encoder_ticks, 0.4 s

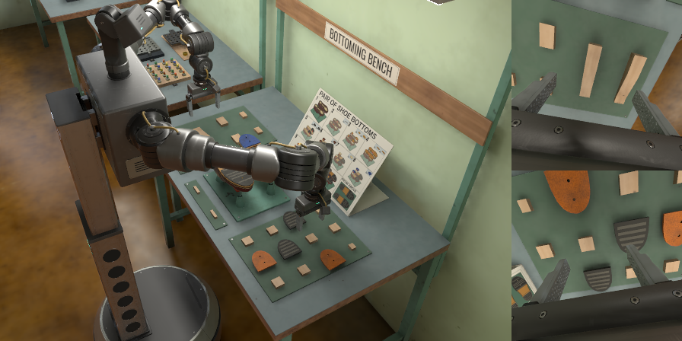R joints 98 49 -124 99 -62 1 43, 498 -397 117, -1 0 -100, -100 -9 1, 81. L joints 104 41 -115 131 -71 -3 -89, 401 268 192, 0 0 -100, -100 -4 0, 108. Torso joints 841. Base. Camera -173 -1308 1315, 34 67 -66, 89 -46 0
3159,2605,640,3171,1346,2064,2539,81,3228,2513,740,3544,1236,2019,1030,108,841,0,0,2048

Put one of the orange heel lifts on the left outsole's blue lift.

3090,2623,619,2963,1410,2121,2340,81,3234,2514,742,3546,1234,2025,1031,108,837,0,0,2048
